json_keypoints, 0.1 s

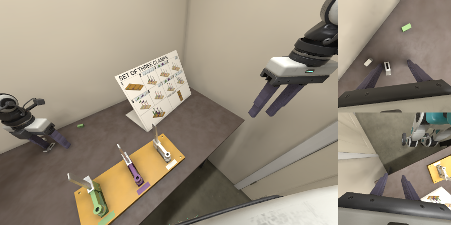R 339 -370 1068, 0 0 -100, 15 99 0, 50. L 528 435 842, 0 0 -100, -23 -97 0, 92. Base. Camera 149 -18 1338, 68 -15 -72, -22 -97 0
{"right": {"points": [338.3, -370.5, 1188.0, 333.7, -404.6, 1067.8, 344.0, -335.7, 1068.1]}, "left": {"points": [528.1, 435.0, 962.1, 515.4, 380.7, 842.0, 541.1, 489.9, 842.3]}, "base": [0.0, 0.0, 0.000]}

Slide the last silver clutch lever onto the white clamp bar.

{"left": {"points": [528.1, 435.0, 962.2, 520.0, 400.2, 842.1, 536.5, 470.5, 842.3]}, "base": [-0.3, 0.0, 0.000]}
